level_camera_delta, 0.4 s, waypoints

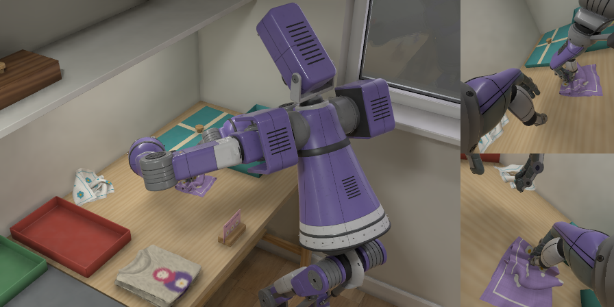R -161 1262 1724, 1 100 -1, -88 1 47, 0, tips 15 37 126, 22 50 126, 6 52 126, -12 47 122. L -257 1173 1623, 6 100 4, 14 3 -99, 46, tips 15 -16 124, 21 -77 125, 4 -77 126, -13 -78 121. Base. Camera 1281, 0 55 83, 100 0 0

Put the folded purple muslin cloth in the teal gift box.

R536346490503504506500t505538482i496479490m499489494r500500500 L526471484500509500500t500500500i500500500r500500500 B500500500
